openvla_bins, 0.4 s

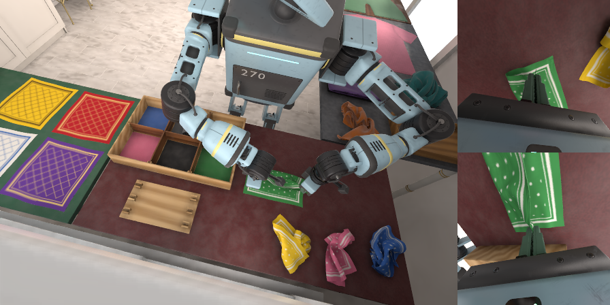R 93 94 811, -1 27 96, -25 93 -27, 2. L 296 144 803, -8 51 86, -74 55 -40, 2. Base. Camera 793, 9 -51 -86

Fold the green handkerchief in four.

122 145 132 138 130 128 3 123 145 133 127 135 142 1 128 128 128
